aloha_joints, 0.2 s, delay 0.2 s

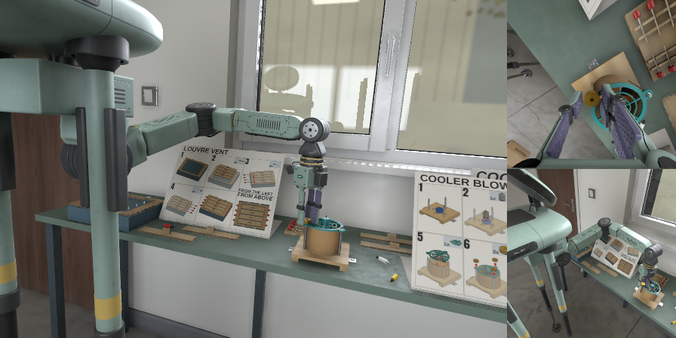R joints 7 106 92 95 74 87 -159, 529 -434 851, 0 0 -100, 84 -54 0, 31. Torso joints 591. Base. Camera -302 -538 1114, 94 30 -16, 32 -95 6
[0.116, 1.851, 1.603, 1.663, 1.296, 1.516, -2.768, 0.26, 0.591, 0.000, 0.000, 0.000]

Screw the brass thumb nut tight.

[0.114, 1.822, 1.574, 1.660, 1.316, 1.545, -2.325, 0.12, 0.591, 0.000, 0.000, 0.000]
